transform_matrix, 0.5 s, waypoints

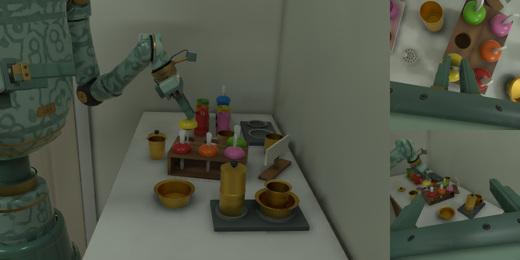R 352 -190 1169, 43 90 -7, 86 -38 35, 110. L 395 285 972, 47 21 -86, 40 -92 -1, 16. Base. Camera 825 -706 1326, -36 86 -35, 92 39 2
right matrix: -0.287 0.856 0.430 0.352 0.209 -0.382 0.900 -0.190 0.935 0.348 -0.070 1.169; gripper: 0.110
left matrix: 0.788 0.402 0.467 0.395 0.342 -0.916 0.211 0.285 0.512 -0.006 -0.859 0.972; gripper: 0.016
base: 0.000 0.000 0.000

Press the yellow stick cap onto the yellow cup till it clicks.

left matrix: 0.762 0.472 0.443 0.398 0.405 -0.881 0.244 0.354 0.506 -0.006 -0.863 1.062; gripper: 0.000
